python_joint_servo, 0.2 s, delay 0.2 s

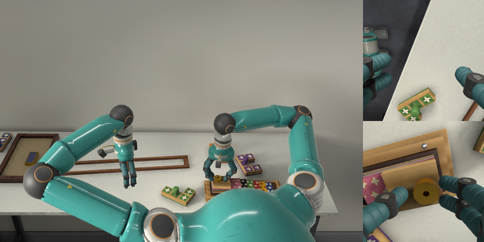R joints 122 61 -63 127 -75 96 -143, 386 -89 77, 1 1 -100, 51 86 1, 33, tips 0 -26 145, 12 24 146, -12 25 147. L joints 152 91 -92 121 -61 95 62, 416 243 156, 0 0 -100, 100 1 0, 69, tips 0 43 145, 12 -42 147, -12 -42 146. Torso joints 292. Base. Camera -578 433 1063, 77 -30 -57, -35 -94 2
right.servo_j([2.135, 1.067, -1.101, 2.223, -1.303, 1.682, -2.504])
right.gripper.move(0.033)
right.move_thumb(0.000, -0.026, 0.145)
right.move_index(0.012, 0.024, 0.146)
right.move_middle(-0.012, 0.025, 0.147)
left.servo_j([2.645, 1.592, -1.607, 2.119, -1.071, 1.662, 1.084])
left.gripper.move(0.069)
left.move_thumb(0.000, 0.043, 0.145)
left.move_index(0.012, -0.042, 0.147)
left.move_middle(-0.012, -0.042, 0.146)
torso.move(0.292)
base.move(0.000, 0.000, 0.000)

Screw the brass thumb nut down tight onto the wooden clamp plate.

right.servo_j([2.104, 1.056, -1.067, 2.219, -1.311, 1.707, -2.796])
